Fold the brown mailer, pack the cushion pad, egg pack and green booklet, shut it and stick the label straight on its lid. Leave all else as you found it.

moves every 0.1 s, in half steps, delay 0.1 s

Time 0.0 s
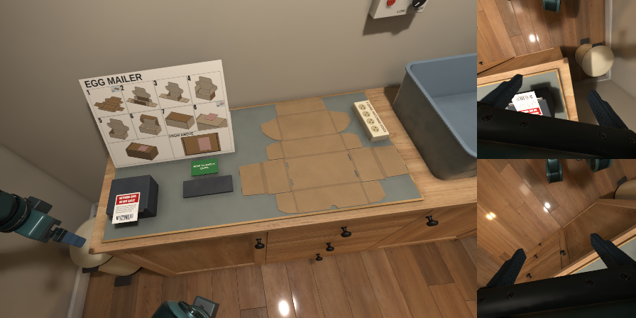C558 R477632242499600500406499534110e528611198 L384642287499600499406500534110e318619269

hold
R500494500 L500494500
R500480500e500482500 L500480500e500482500
R500466500e500466500 L500466500e500466500
R500458500e500458500 L500458500e500458500
R500466500e500462500 L500466500e498460500
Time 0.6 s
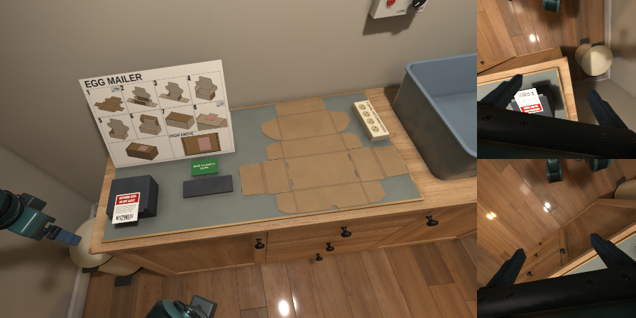C558 R477626242499600500406499533110e528605198 L384636287499600499406500534110e319613269

R500480500e500476500 L500480500
hold
R500500500 L500500500
hold
hold
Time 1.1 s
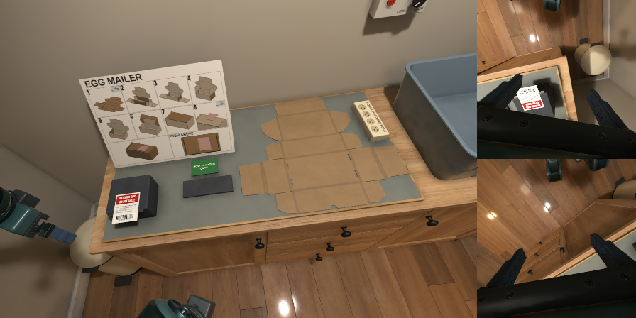C558 R477623242499600500406499534110e528602198 L384633287499600499406500534110e318610269

hold
hold
B501498501
B502495502
B504492504
B505489505
